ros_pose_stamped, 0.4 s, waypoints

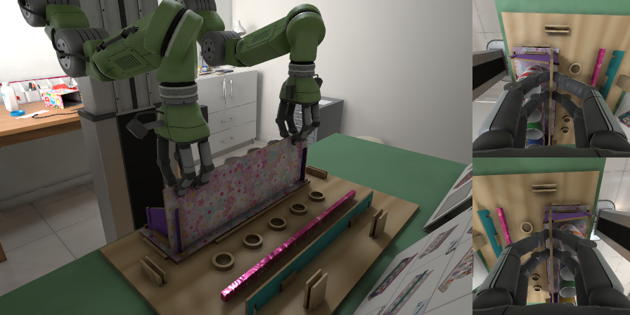R 430 -185 988, 0 0 -100, -100 1 0, 0, tips 19 -7 147, 18 7 147, -18 7 146, -18 -7 146. L 434 155 988, 0 0 -100, 100 -1 0, 0, tips 18 7 146, 18 -8 146, -18 -8 146, -18 7 146. Base. Camera 841 -478 1257, -64 66 -40, 72 70 -1
right_pose: {position: {x: 0.4296, y: -0.1849, z: 0.9880}, orientation: {x: -0.703, y: 0.711, z: -0.002, w: 0.000}}
right_gripper: {position: 0.0000}
right_thumb: {thumb_x: 0.0186, thumb_y: -0.0072, thumb_z: 0.1466}
right_index: {index_x: 0.0184, index_y: 0.0070, index_z: 0.1468}
right_middle: {middle_x: -0.0184, middle_y: 0.0070, middle_z: 0.1463}
right_ring: {ring_x: -0.0184, ring_y: -0.0074, ring_z: 0.1459}
left_pose: {position: {x: 0.4337, y: 0.1550, z: 0.9881}, orientation: {x: 0.710, y: 0.705, z: -0.001, w: 0.001}}
left_gripper: {position: 0.0000}
left_thumb: {thumb_x: 0.0185, thumb_y: 0.0067, thumb_z: 0.1458}
left_index: {index_x: 0.0184, index_y: -0.0078, index_z: 0.1458}
left_middle: {middle_x: -0.0184, middle_y: -0.0078, middle_z: 0.1462}
left_ring: {ring_x: -0.0184, ring_y: 0.0066, ring_z: 0.1461}
base: {forward: 0.0000, left: 0.0000, turn_left: 0.000}

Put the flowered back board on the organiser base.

right_pose: {position: {x: 0.4291, y: -0.1846, z: 0.9822}, orientation: {x: -0.703, y: 0.712, z: -0.002, w: 0.001}}
right_thumb: {thumb_x: 0.0186, thumb_y: 0.0075, thumb_z: 0.1391}
right_index: {index_x: 0.0184, index_y: -0.0141, index_z: 0.1355}
right_middle: {middle_x: -0.0184, middle_y: -0.0129, middle_z: 0.1358}
right_ring: {ring_x: -0.0184, ring_y: 0.0101, ring_z: 0.1368}
left_pose: {position: {x: 0.4338, y: 0.1552, z: 0.9820}, orientation: {x: 0.709, y: 0.705, z: 0.000, w: 0.003}}
left_thumb: {thumb_x: 0.0184, thumb_y: -0.0056, thumb_z: 0.1403}
left_index: {index_x: 0.0184, index_y: 0.0099, index_z: 0.1364}
left_middle: {middle_x: -0.0184, middle_y: 0.0116, middle_z: 0.1362}
left_ring: {ring_x: -0.0184, ring_y: -0.0121, ring_z: 0.1363}
base: {forward: 0.0001, left: 0.0000, turn_left: 0.000}
